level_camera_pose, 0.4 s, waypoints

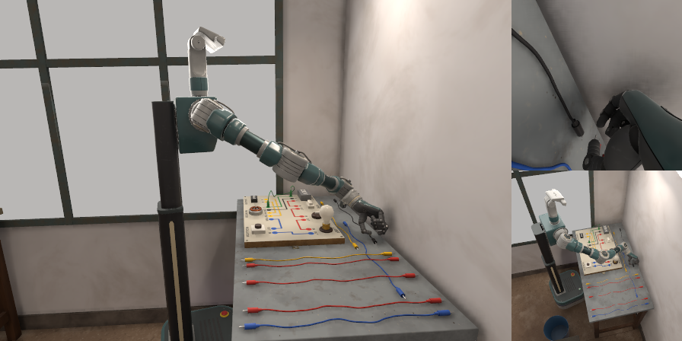R 439 491 1027, -6 71 -70, 100 0 -9, 10, tips 18 29 106, 18 64 108, 6 44 74, -10 40 66, -22 39 60. Base. Camera 1323, 0 22 98, 100 2 0
R610623507494571430600500491010t500500500i500500500m500500500r500500500l500500500 B500500500

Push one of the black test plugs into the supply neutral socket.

R610630509494572431600500491010r500500499
